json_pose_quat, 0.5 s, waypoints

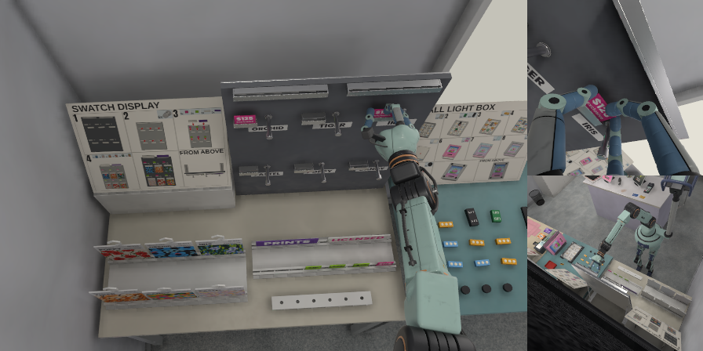R 766 -119 549, 98 0 -18, 9 -88 47, 36, tips 0 -37 147, -6 -3 134, -29 17 146. Base. Camera 207 200 1425, 41 -2 -91, -5 -100 0
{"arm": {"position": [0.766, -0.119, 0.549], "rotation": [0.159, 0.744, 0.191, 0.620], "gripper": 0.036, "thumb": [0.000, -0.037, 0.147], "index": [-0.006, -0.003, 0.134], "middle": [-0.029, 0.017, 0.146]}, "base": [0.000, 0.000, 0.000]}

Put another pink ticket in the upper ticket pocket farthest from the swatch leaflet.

{"arm": {"position": [0.766, -0.118, 0.548], "rotation": [0.160, 0.744, 0.192, 0.619], "gripper": 0.058, "thumb": [0.000, -0.059, 0.146], "index": [-0.005, -0.003, 0.134], "middle": [-0.041, 0.025, 0.146]}}
